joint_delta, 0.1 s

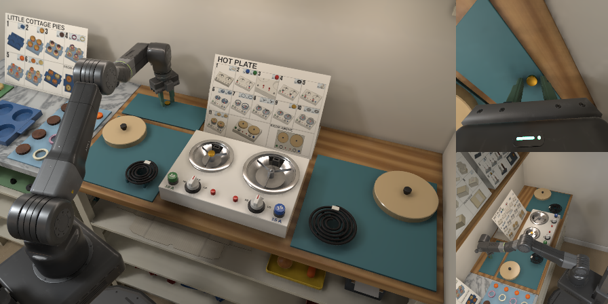R joints -26 74 26 0 79 -51, 759 272 23, 0 0 -100, 97 -23 0, 36. Torso joints 480. Base. Camera -97 -736 1019, 55 44 -71, 62 -78 -1

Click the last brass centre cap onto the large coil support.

R500501498500502501464 B500500500
